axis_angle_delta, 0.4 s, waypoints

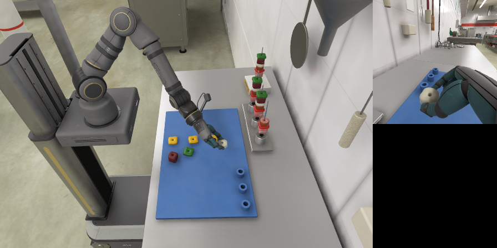R 530 -173 89, 72 -10 -69, -3 -99 11, 18, tips 13 18 105, 13 60 105, 5 36 57. Base. Camera 463 -767 794, -6 70 -71, 100 1 -7

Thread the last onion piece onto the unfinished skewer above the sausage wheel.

position: 4.5 -0.3 4.8; rotation: -0.72 -0.33 -0.62 16.0; gripper: 0.3; thumb: 0.0 0.6 -0.1; index: 0.1 -0.6 -0.1; middle: 0.0 0.1 -0.2
base: 0.0 0.0 0.0
